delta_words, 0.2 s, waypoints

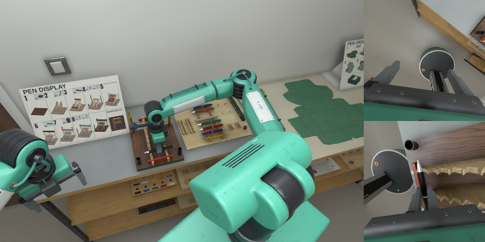R -75 827 559, 5 99 -15, -29 16 95, 13. L -304 585 245, 0 100 0, 78 0 63, 110. Camera 915, 3 75 66, 100 -4 0

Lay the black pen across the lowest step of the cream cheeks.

R left 2 down 18 near 2 tipaway 0 close 4 L right 0
